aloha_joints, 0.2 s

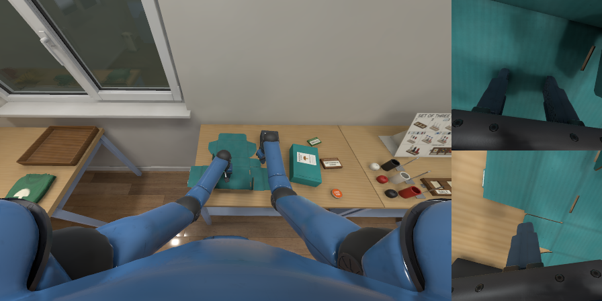R joints 1 25 66 -2 -91 -25, 588 -231 75, 1 -3 -100, -41 91 -3, 0. L joints -25 23 59 0 -82 25, 518 10 15, 1 0 -100, 1 100 0, 50. Torso joints 825. Base. Head 0 55. Camera 99 0 890, 57 0 -82, 0 -100 0
[-0.439, 0.397, 1.033, -0.002, -1.424, 0.430, 0.53, 0.018, 0.443, 1.151, -0.029, -1.587, -0.436, 0.00, 0.825, 0.000, 0.000, 0.000, 0.001, 0.961]

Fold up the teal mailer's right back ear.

[-0.438, 0.398, 0.993, 0.001, -1.397, 0.427, 0.53, 0.032, 0.543, 0.924, -0.037, -1.459, -0.170, 0.00, 0.824, 0.000, 0.000, 0.000, 0.001, 0.961]
